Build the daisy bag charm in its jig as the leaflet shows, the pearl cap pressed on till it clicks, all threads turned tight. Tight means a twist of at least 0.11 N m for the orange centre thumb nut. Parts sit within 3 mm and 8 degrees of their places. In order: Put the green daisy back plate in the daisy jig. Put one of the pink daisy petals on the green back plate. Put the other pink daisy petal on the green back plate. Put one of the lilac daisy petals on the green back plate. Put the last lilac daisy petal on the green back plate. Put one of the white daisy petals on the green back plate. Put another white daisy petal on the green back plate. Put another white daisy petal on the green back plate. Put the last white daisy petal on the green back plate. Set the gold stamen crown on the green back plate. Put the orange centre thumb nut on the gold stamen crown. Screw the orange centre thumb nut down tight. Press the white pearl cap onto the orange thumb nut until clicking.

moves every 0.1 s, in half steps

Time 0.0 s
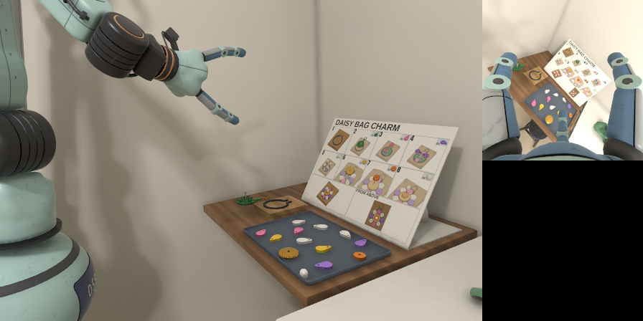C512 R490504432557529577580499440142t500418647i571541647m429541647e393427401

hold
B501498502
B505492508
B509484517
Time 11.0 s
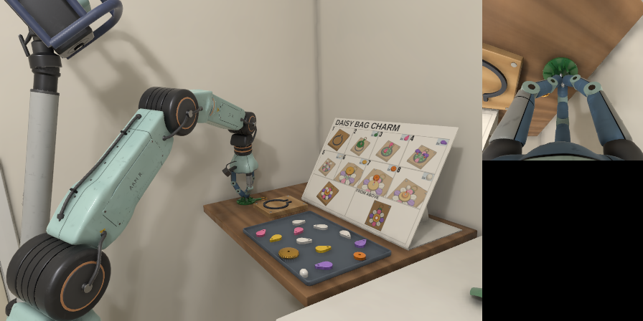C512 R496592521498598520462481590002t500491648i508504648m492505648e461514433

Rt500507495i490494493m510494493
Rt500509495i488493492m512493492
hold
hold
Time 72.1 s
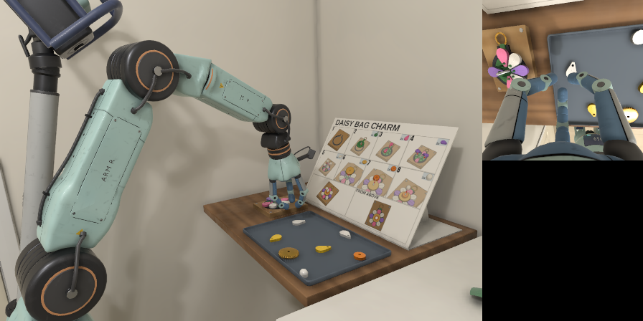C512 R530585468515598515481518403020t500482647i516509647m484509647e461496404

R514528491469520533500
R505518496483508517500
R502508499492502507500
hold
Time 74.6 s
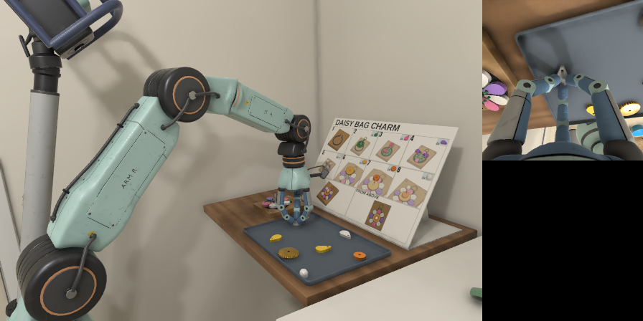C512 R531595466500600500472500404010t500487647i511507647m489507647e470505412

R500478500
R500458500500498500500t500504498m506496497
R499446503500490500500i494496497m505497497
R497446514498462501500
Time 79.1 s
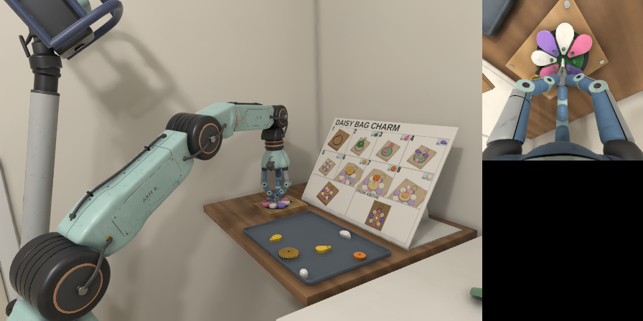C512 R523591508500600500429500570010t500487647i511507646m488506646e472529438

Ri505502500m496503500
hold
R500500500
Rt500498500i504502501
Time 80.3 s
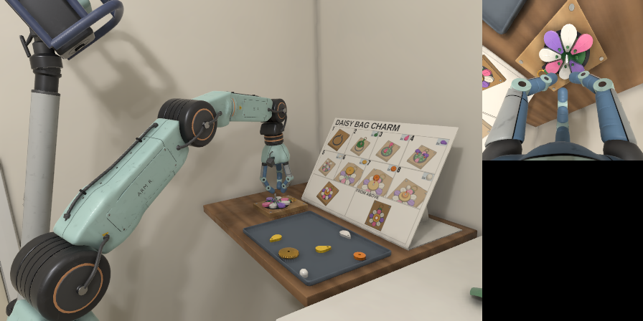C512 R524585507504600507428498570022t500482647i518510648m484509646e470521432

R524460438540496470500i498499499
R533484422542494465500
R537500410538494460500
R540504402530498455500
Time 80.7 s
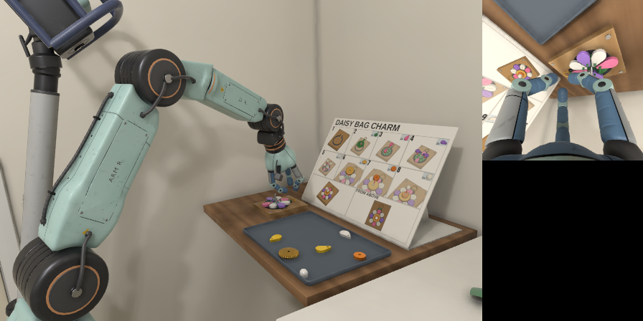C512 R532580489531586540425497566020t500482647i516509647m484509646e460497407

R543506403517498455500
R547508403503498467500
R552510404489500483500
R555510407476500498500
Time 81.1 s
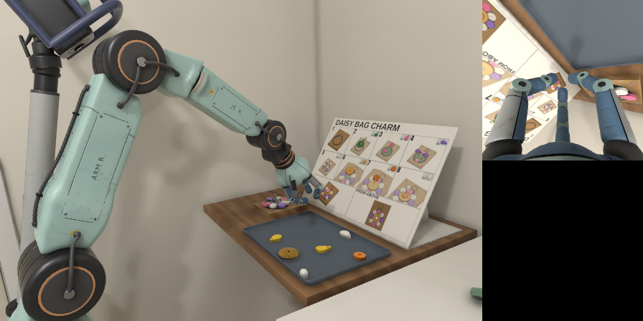C512 R543581468547578541425512565020t500482647i516509647m484509646e454491397

R556512409464498513500
R560514414456498531500
R557516423455498545500
R549520437459498551500
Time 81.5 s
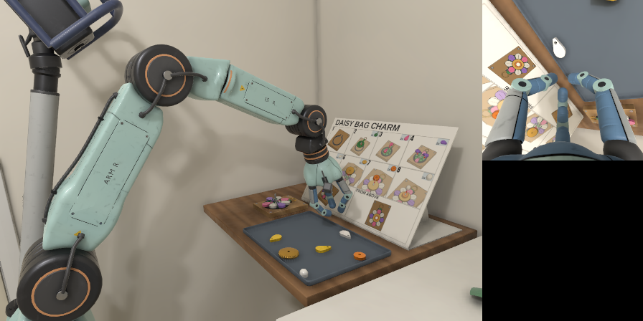C512 R555585450525596515420511558020t500482647i516509647m484509646e465497400

R536524454467498549500
R523526475476498539500
R510520488486500525500
R503510497493500511500
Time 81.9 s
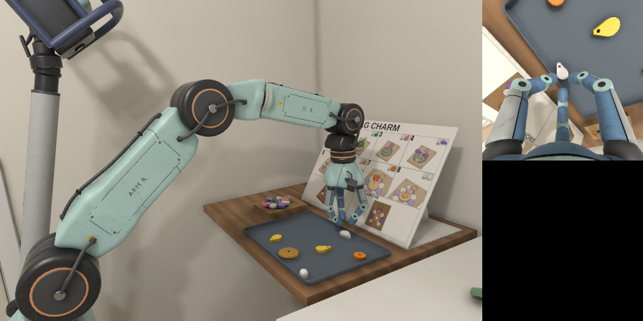C512 R559589445500600500417500556020t500482647i516509647m484509646e482512406

R500504500
hold
hold
hold
R501514502
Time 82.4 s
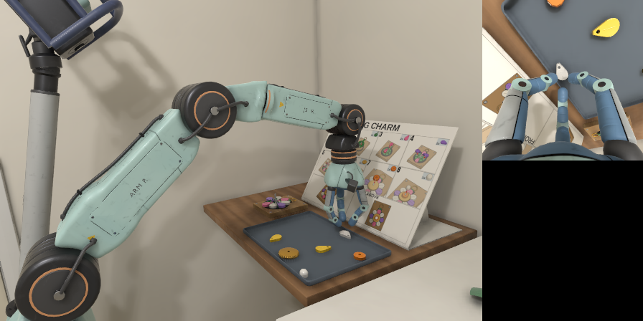C512 R559590445500600500417500556020t500482647i516509647m484509646e483513406

R500526504
R500530504
R501526502
R500516500
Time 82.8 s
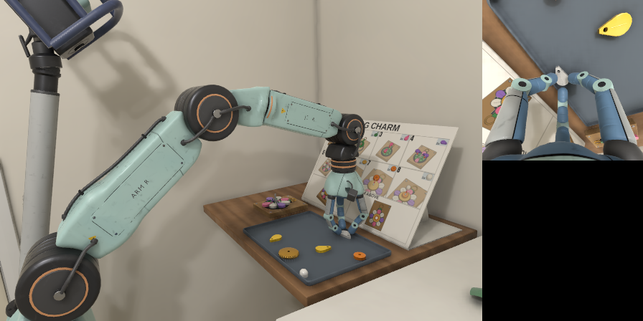C512 R559596446500600500417500556020t500482647i516509647m484509646e484515407

hold
hold
Rt500505500i496498500m504498500
hold
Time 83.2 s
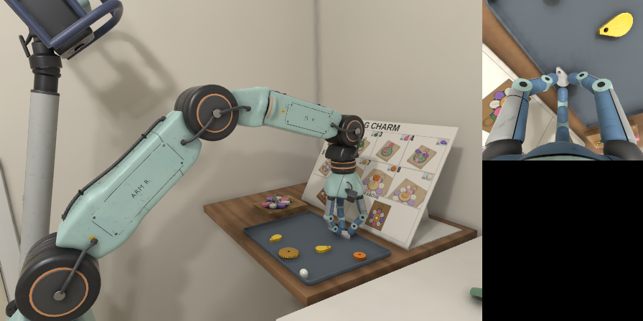C512 R559596446500600500417500556019t500483647i515509647m485509646e484515407

Rt500505500i496497500m504498500
Rt500506500i500499500m499500500
Rt500506500i501500500m499500500
Rt500502499i497498499m503498499
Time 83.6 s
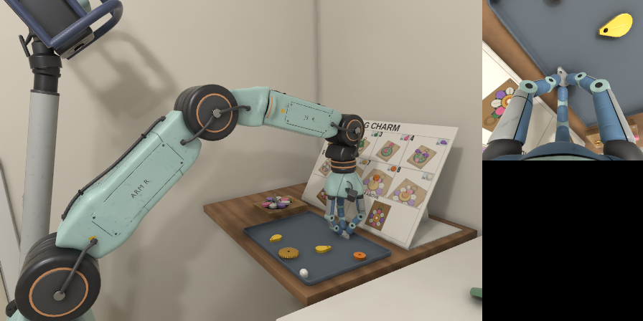C512 R559595445500600500417500556012t500489648i514508647m486508647e484515407

Rt500504497i493496497m507496497
Rt500505497i491495497m509495497
Ri491496496
hold
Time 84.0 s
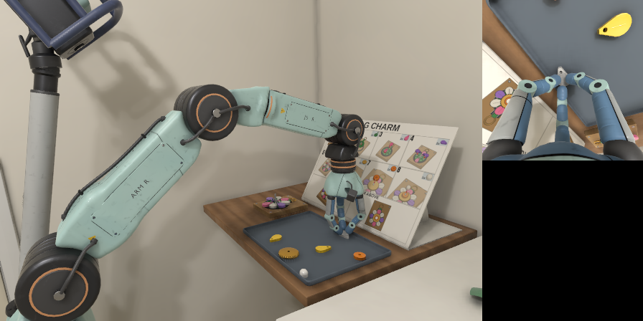C512 R559595446500600500417500556011t500488647i513507647m487506647e484515407

hold
R500492500
R501478502
R499458503
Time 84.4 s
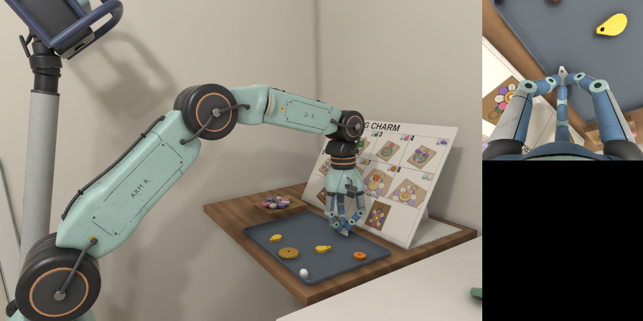C512 R559592446500600500417500556010t500489647i513507647m488506647e483514407

R493444509500496500500
R472446534500480500500
R453458562500462500500
R435476584498450501500
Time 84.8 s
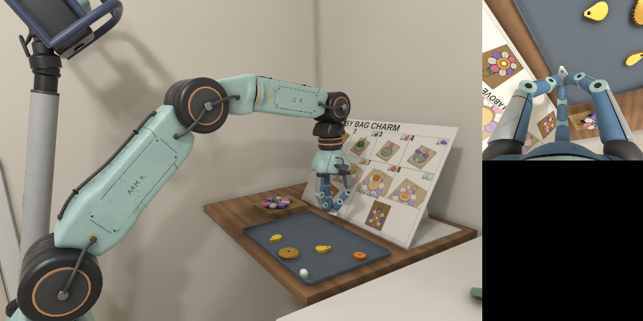C512 R551582455500600500408500539010t500489647i513507647m488506647e479511409

R427492591498446501500
R425498596501442502500
R425498596501442502500
R423500597501442502500
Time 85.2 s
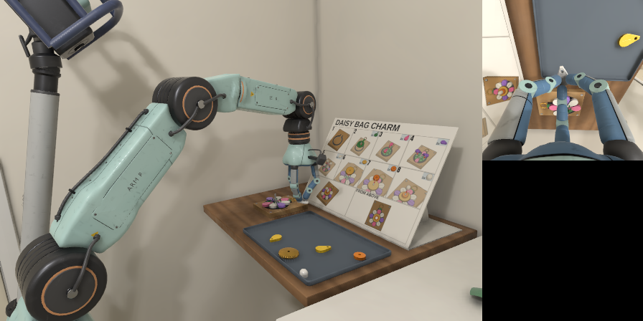C512 R534581475500600499400500497010t500489647i513507647m488506647e473510416

R424500594501444502500
R428498589502446499500
R434498582502450499500
R442500573501456502500
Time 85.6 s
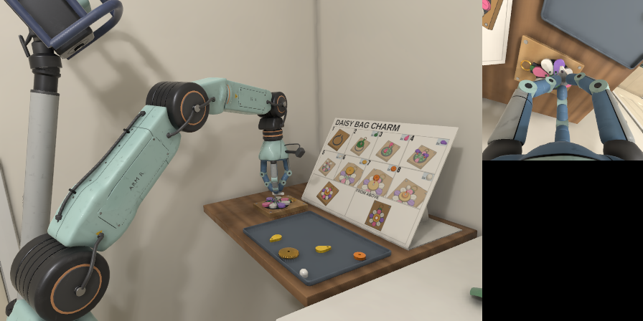C512 R519581494500600500409500459010t500489647i513507647m488506647e468512424

R452506561501464502500
R465516545501474502500
R476524528500482500500
R490526514
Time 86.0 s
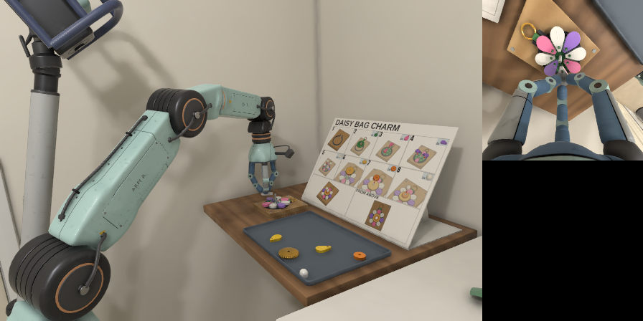C512 R512584502500600499418500443010t500489647i513507647m488506647e466515430

R497522503
R500512500
R500504500
hold
hold
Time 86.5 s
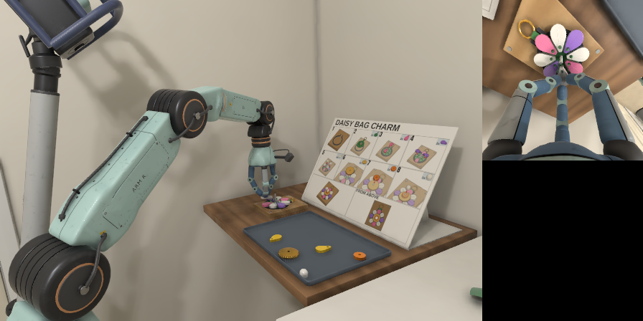C512 R512587502500600500418500443010t500489647i513507647m488506647e466515430

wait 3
R500508500
R502516499500502500500
R502520499
R500516500
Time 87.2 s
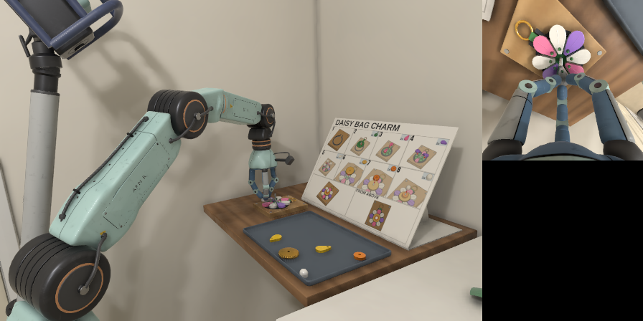C512 R512589502500600500417500444010t500489647i513507647m488506647e466516430

R499510498t500502498i494497497m505498497
Rt500497499i499500498m500501498
R500500500t500494500i502502499m497503499
Rt500493500i503502500
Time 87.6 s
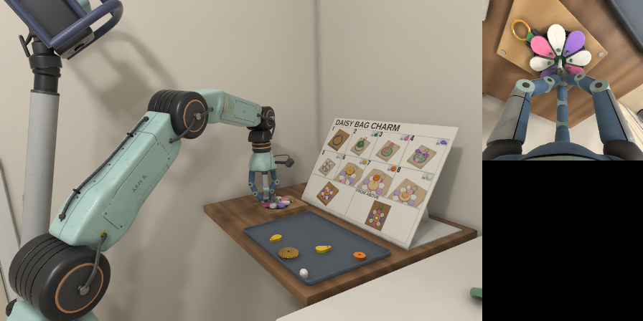C512 R512591502500600500417500444012t500486646i512507646m487507646e466516430

hold
Rt500496501
hold
R500500500
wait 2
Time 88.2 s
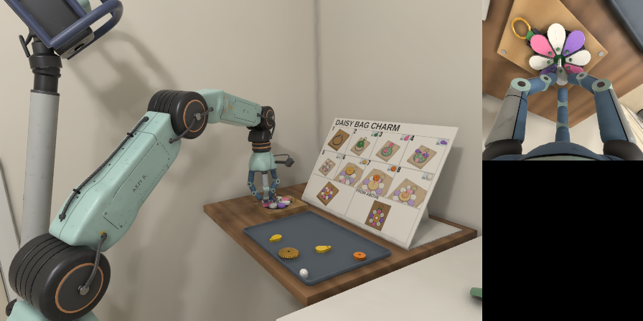C512 R512591502500600500417500444020t500481647i515509647m485509646e466516430

R500482500
R501464497
R501450485t500501500
R502448471
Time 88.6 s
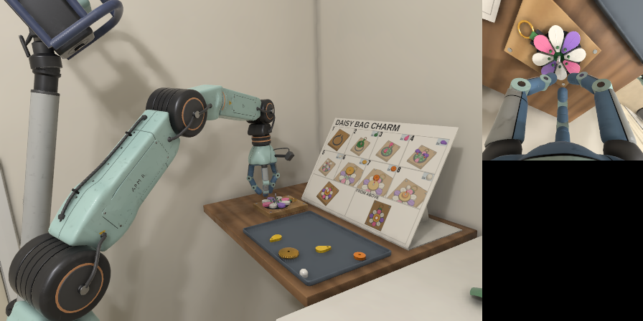C512 R512584501500600500417500444020t500481647i515509647m485509646e465514429

R504464464
R503484469
R502496482
R500500494
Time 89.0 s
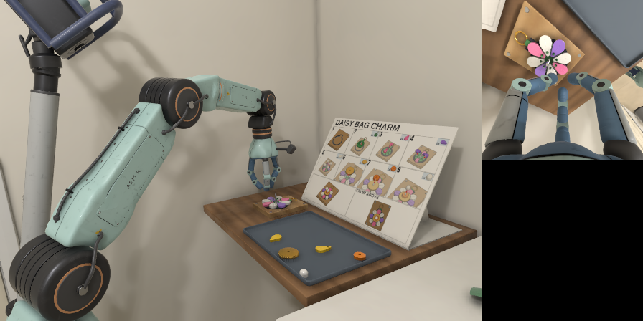C512 R513579495500600500417500444019t500482647i515509647m485509646e464509424

hold
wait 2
Rt500491503i508505503m492505503
Rt500470506i526515506m474515506
Rt500453504i544525503m457525504
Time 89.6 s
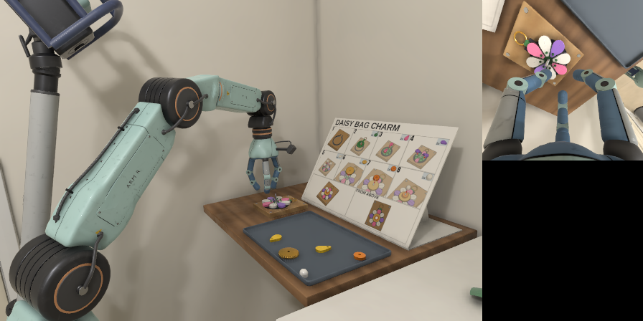C512 R513579495500600500417500444055t500463652i530518652m470517651e464509424

Rt500448497i546527497m454526498
Rt500466495i533519494m467519494
Rt500480494
Rt500492497
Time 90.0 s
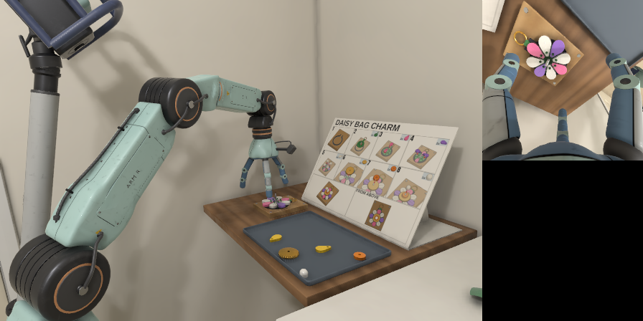C512 R513579495500600500417500444142t500419647i570540647m431540647e464509424

hold
Rt500499500
R501500497503502501500t500507501i495497500m505497500
R501502487504512499500t500514501i490494500m510494500
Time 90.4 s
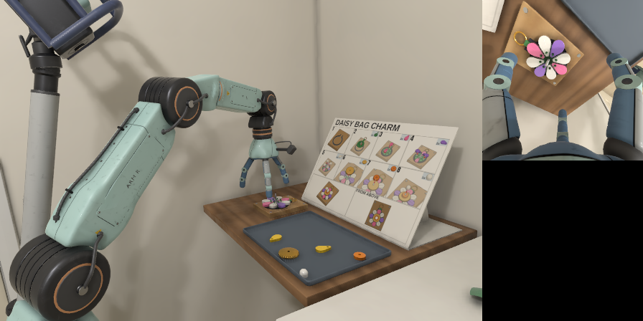C512 R513579494500600501416500445140t500421647i567539647m433539647e464509424

R502502471507526497500t500512500m510494500
R504502447522544492500t500509499i492495499m509495499
R504502424537562484500t500506499i492495499m509495499
R500500404549574482500t500505500i491495500m510495500
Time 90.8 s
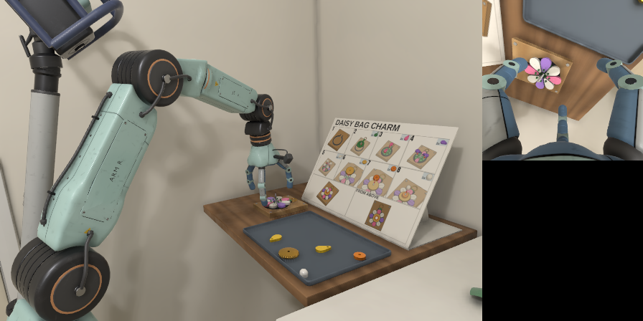C512 R514580484508598515404512474116t500433647i557533647m444532647e458497409

R498504398558580483500t500506500i490494500m511494500
R500508397556582485500t500507500i490494500m511494500
R501512399550580492500t500508500i490494500m510494500
R502514401541578502500t500508500i490494500m510494498
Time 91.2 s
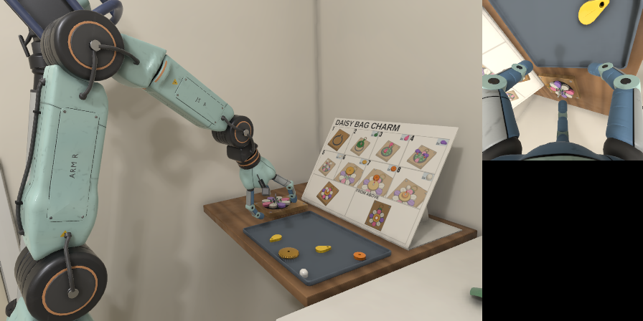C512 R515581460538583541413516547089t500442647i544525647m458525646e440485386

R504514402533578513500t500508500i490494496m510494494
R510516407521576528500t500508500i490494492m510494490
R513516408512578538500t500509499i489494487m509494488
R517518413499578549500t500511496i496498494m504498494
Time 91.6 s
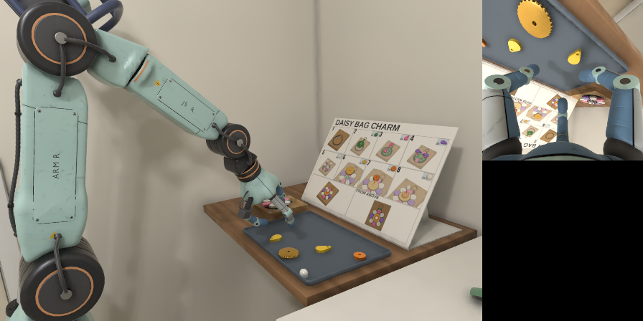C512 R517585440540587530454491588061t500453646i530517637m471517635e433483380

R518520416489576557500t500512492i496498494m503498496
R518522429481566558500t500512489i498499497
R516524445477552553500t500509492i498499498m502499498
R512526464480534544500t500505500i496497498m505497497
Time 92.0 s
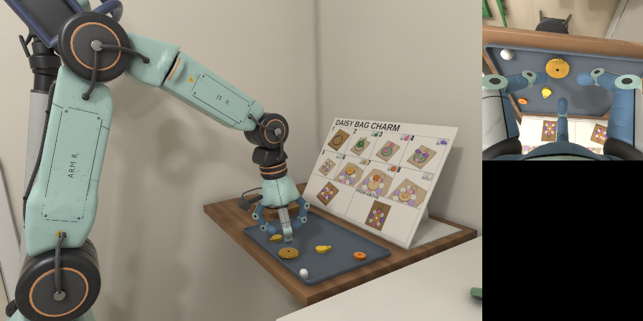C512 R520590426510599506500494600048t500467635i528516633m473516633e444486387

R508526482485518529500t500499500i500500499m500500499
R504516494491508516500t500501497
R502506499t500500497m498502501
Rt500501497m499501501
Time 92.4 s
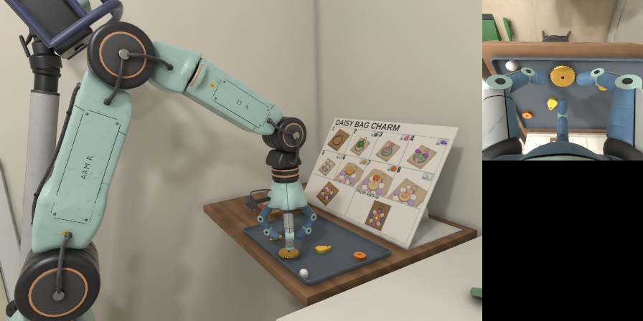C512 R521593424500600500506500600048t500468634i528516632m473516632e453489391

hold
hold
R500516500
R500532500
R500538500
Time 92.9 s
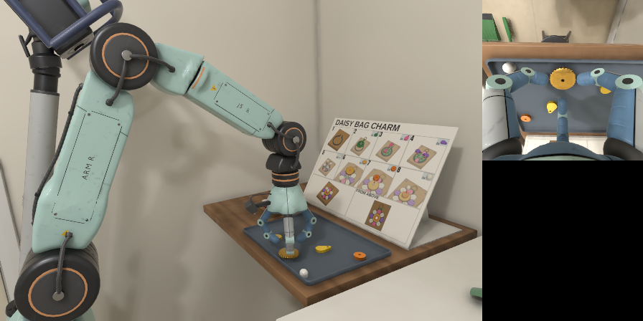C512 R521596424500600500506500600048t500468633i528516632m473516633e454490392

R500532500
R500518500
hold
hold
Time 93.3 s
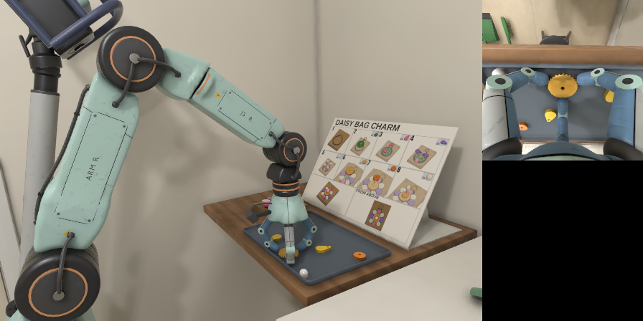C512 R521600424500600500506500600048t500468633i528516632m473516633e456491393

Rt500504500i496498500m504497500
hold
Ri496498500m504497500
Rt500498500i499499499m501500499
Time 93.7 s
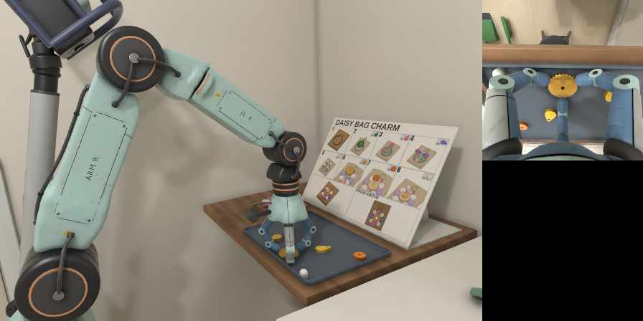C512 R521600424500600500506500600042t500471633i526515633m475514633e456491393

Rt500500499i496498498m504498498
Rt500501499i496497498
Rt500502498i496498498m504498498
R500502500
